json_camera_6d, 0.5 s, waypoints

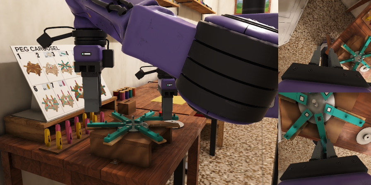R 90 72 782, 1 98 21, -4 -21 98, 17. L -98 24 511, 0 98 21, -2 -21 98, 28. Base. Camera 346, -1 -98 -21
{"right": {"position": [0.090, 0.072, 0.782], "rotation": [-0.999, 0.015, -0.033, -0.036, -0.206, 0.978], "gripper": 0.017}, "left": {"position": [-0.098, 0.024, 0.511], "rotation": [-1.000, 0.009, -0.021, -0.022, -0.206, 0.978], "gripper": 0.028}, "base": [0.000, 0.000, 0.000]}

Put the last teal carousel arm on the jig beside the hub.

{"right": {"position": [0.091, 0.078, 0.781], "rotation": [-0.999, 0.016, -0.034, -0.037, -0.216, 0.976], "gripper": 0.000}, "left": {"position": [-0.098, 0.024, 0.511], "rotation": [-1.000, 0.009, -0.021, -0.022, -0.206, 0.978], "gripper": 0.028}, "base": [0.000, 0.000, 0.000]}
